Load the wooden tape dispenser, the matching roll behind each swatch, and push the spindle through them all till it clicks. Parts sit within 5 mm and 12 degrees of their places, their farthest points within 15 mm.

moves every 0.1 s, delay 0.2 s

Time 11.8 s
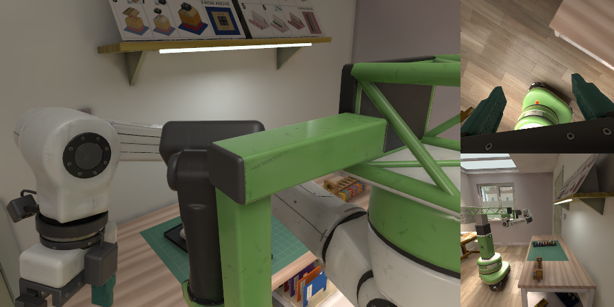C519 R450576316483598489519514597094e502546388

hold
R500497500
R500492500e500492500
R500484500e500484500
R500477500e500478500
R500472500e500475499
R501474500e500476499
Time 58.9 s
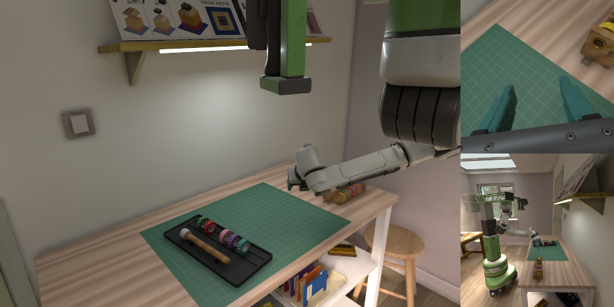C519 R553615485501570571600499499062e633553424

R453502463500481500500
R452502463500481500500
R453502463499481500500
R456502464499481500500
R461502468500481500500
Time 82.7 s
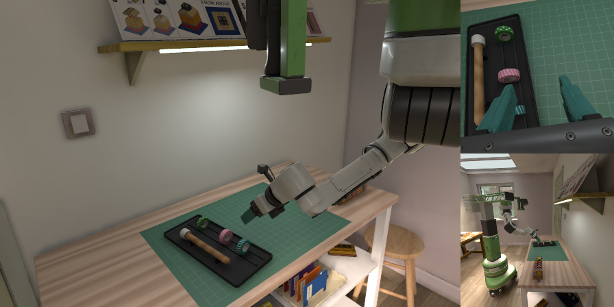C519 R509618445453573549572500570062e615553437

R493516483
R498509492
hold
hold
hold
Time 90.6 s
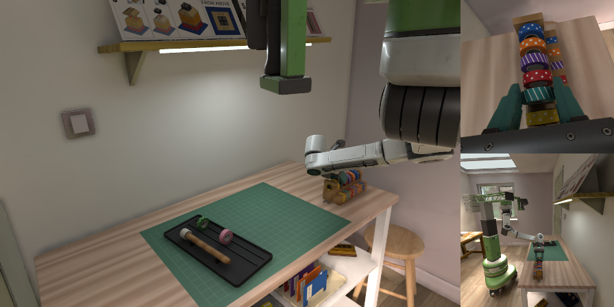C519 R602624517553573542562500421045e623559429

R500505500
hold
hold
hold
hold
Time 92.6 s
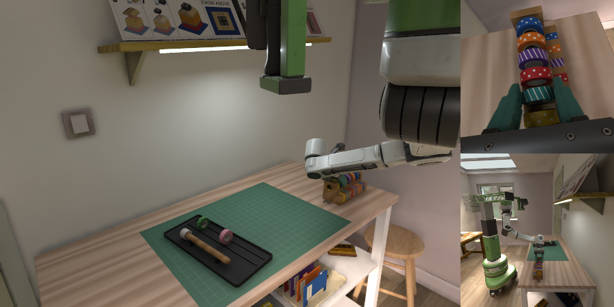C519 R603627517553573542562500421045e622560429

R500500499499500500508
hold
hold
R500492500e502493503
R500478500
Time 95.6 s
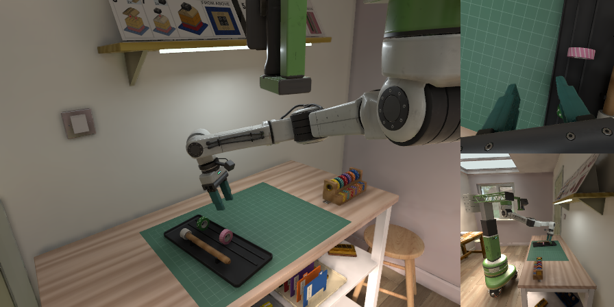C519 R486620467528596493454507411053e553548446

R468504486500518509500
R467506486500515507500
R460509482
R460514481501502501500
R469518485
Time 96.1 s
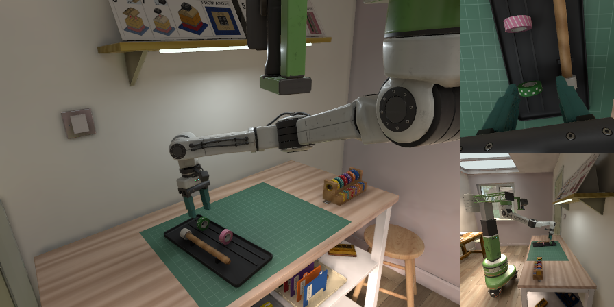C519 R466622459513598487431500428053e542552441

R483516492
R493508497
hold
R500500500
hold
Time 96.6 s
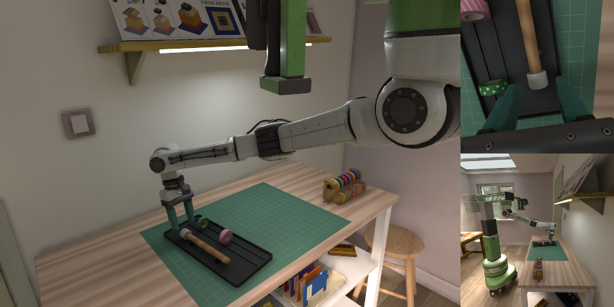C519 R455629454513598488430500428053e527554433

R500501500500500500492
R501509500
R501518499
R501521499
R500518500
R500514500
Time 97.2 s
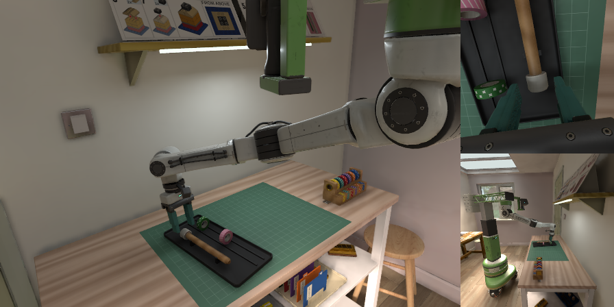C519 R455633454513598488430500428045e526556431

R500510500
hold
R500501500
hold
hold
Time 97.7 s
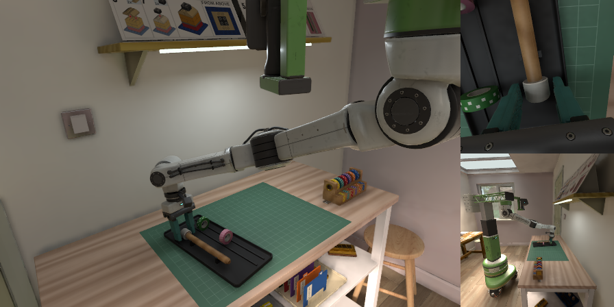C519 R455640454513598488430500428045e524558428

R500500500500500500460
R500500500500500500460
R500499499500500501460
R500499499500500501460
R500500500500500500465
hold
R500492500
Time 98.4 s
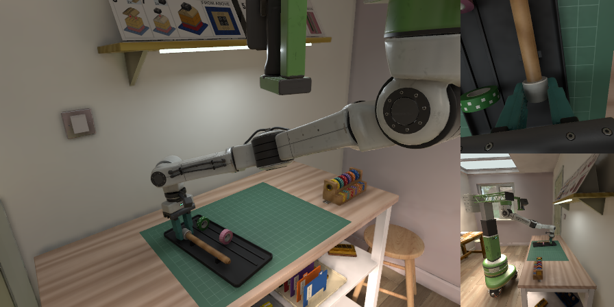C519 R455639454512599488430500428031e525559429

R500478500
R506466502e517487519
R518462503499499500500e529487526
R526469504499494500500e533491525
R525483504499487500500
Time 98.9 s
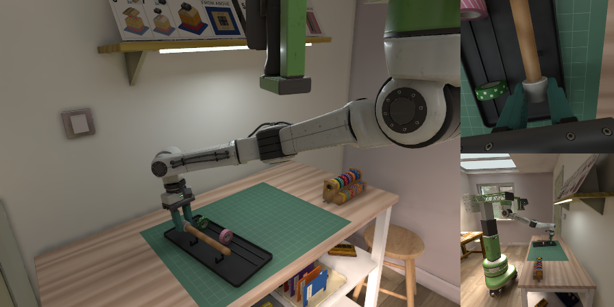C519 R456630454512599489431500428030e528556432

R524494503500482499500
R526499504500481499500
R531499505500481499500
R535501506499480500500
R538502506499480500500e536500512
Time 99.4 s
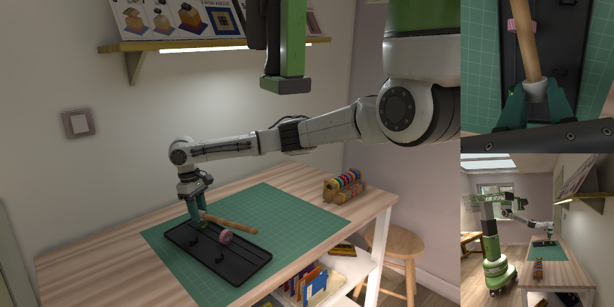C519 R470623456515599492452500412030e543554441

R539502506500481500500e537498511
R538501506500481500500e537498509
R538501506500480499500e535498507
R538502507500480499500e535497506
R538501507500481500500e536496505
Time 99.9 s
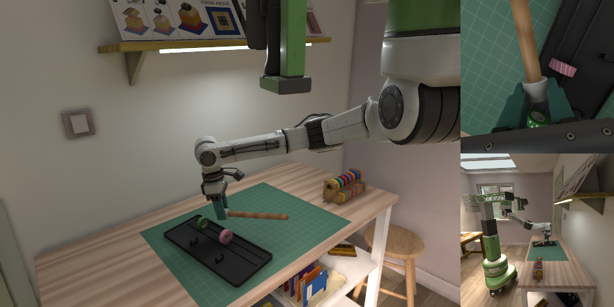C519 R490624458516599497486500401030e562554446

R538501506500481500500e537495503
R537501506500480499500e536495501
R536502506500480499500e533492501
R534502507500481500500
R530501506500481500500
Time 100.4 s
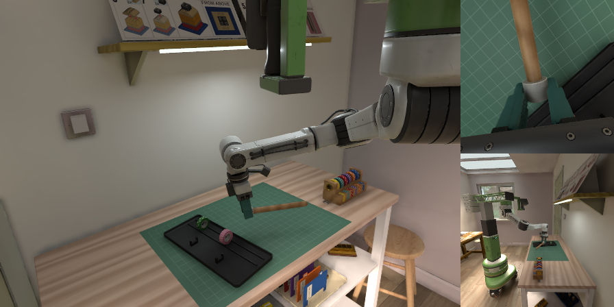C519 R509625461517599504522500402030e582552447

R525501505500481500500
R523501506500481499500
R522502506500482499500
R528503509500486500500
R540505515e535491492
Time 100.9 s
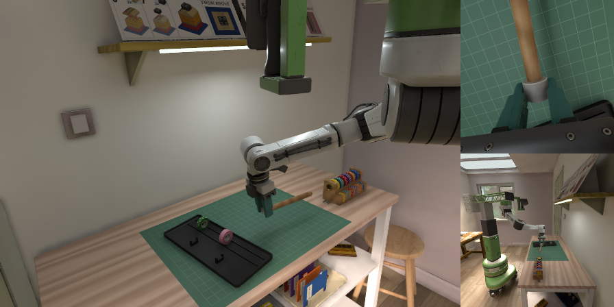C519 R524626464515599509554500416030e597548446

R544506519
R537506519500500500500
R524505515
R511502508
hold
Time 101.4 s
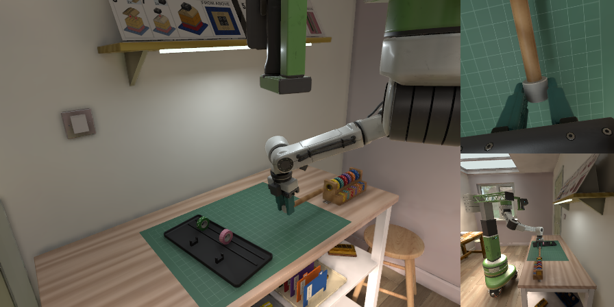C519 R543629471513599510562500421030e612545441

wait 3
R499500499
hold
hold
R500499499
hold
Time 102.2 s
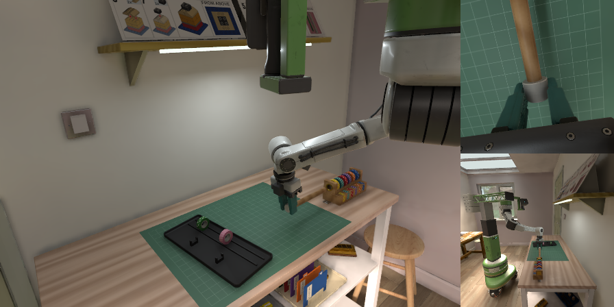C519 R544630472513599510562500421030e614545440

R500499500
R501499501
R503499503
R507499506
R509499508
R511499509
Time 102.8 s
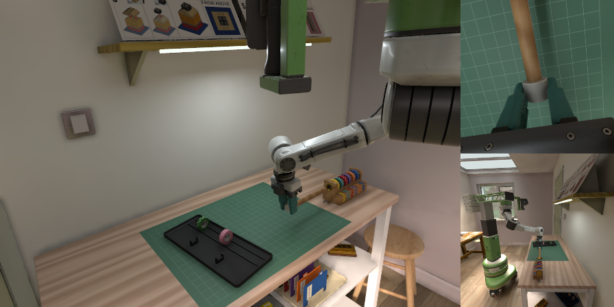C519 R544630472513599510562500421030e614545440

R512500509
R513500510501500500500
R515499513
R518499516
R523499520e509492498
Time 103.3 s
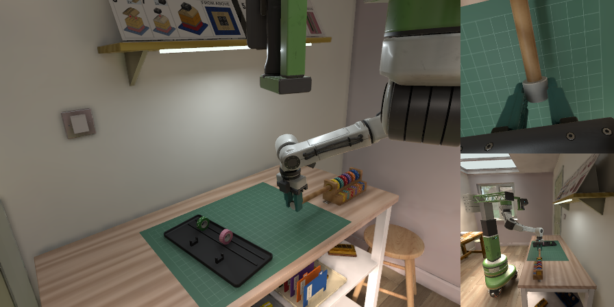C519 R550630476513599511562500421030e617544439

R528499523
R531499526
R531499526
R530499526
R531499526
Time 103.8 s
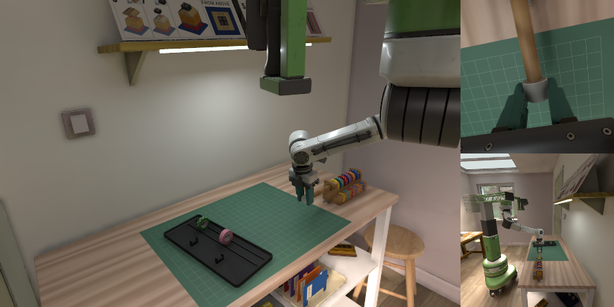C519 R563630487513599511562500421030e623540437

R531500526
R530500525e503496499
R523499519e501495501
R516499513
R511499509
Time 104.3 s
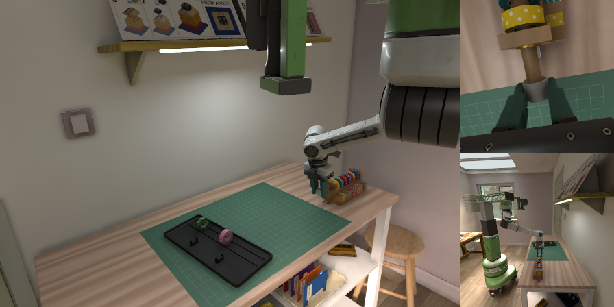C519 R580630500513599511562500421030e626539435

R509499508
R506500506501500499500
R504500504501500498500
R504499504502500498500
R505499504502500498500
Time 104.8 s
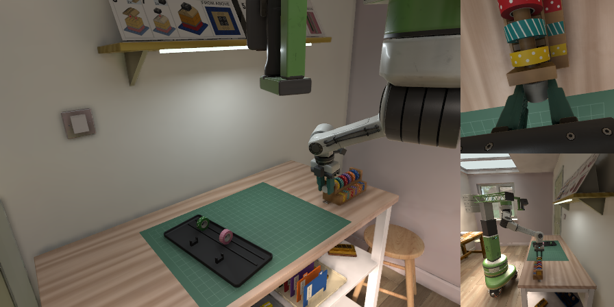C519 R586630504513599511562500421030e626538435

R505499505
R506499505503500497500
hold
hold
R503499504501500499500
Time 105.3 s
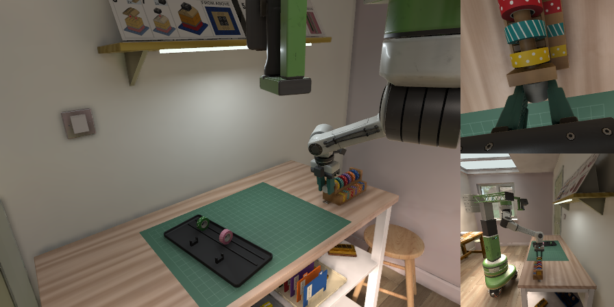C519 R586630505515598512562500421030e626538435

R501499502500500500500
R500499501500500501500
R499498500
R499498500499500501500
hold
hold
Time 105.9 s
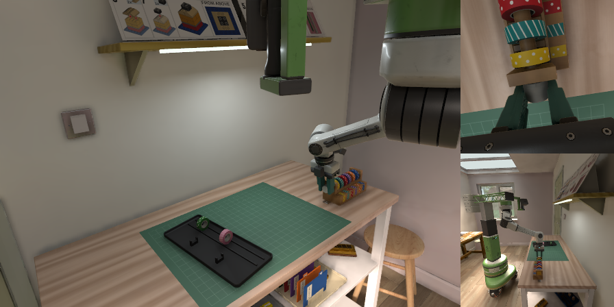C519 R586630505514598511562500421030e626538435

R500499500500500501526
hold
hold
hold
hold
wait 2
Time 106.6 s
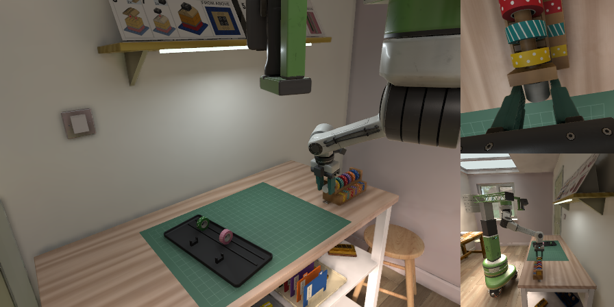C519 R586630505514598511562500421043e626538435

hold
R499498500
R498490499
R497480497
R493471493e505479501
R487465489e505476501
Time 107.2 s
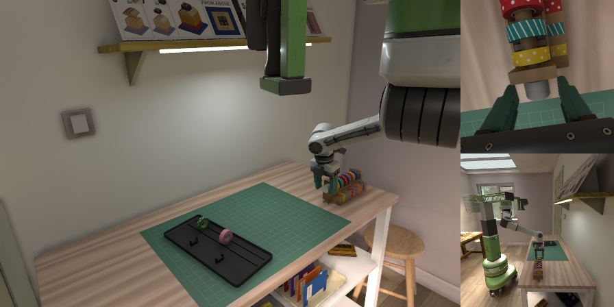C519 R586628504513599511562501421056e627538435

R482465484
R480469482
R482476484
R485482488
R492491493
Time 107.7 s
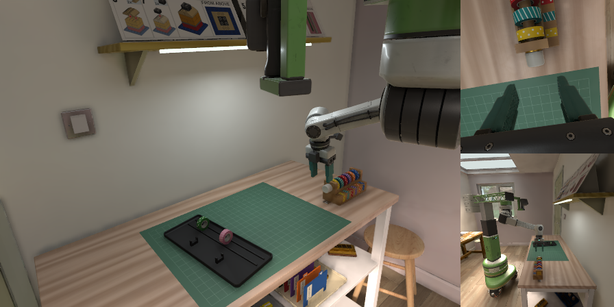C519 R578612498513598511562501421056e629528435

hold
R500499500
hold
hold
hold
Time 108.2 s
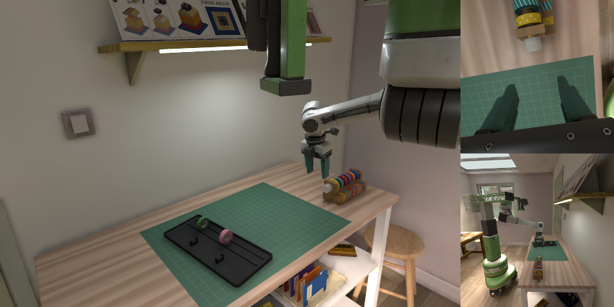C519 R574607495513598511562501421056e629525435

hold
hold
hold
hold
hold
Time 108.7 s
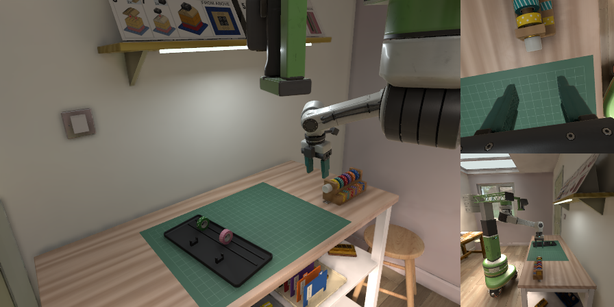C519 R574607495513598511562500421056e629525435

hold
hold
hold
hold
hold
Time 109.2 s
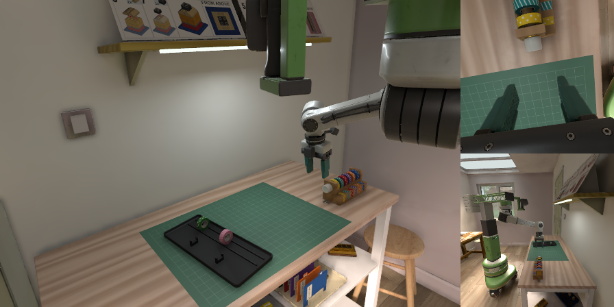C519 R574607495513598511562500421056e629525435

done
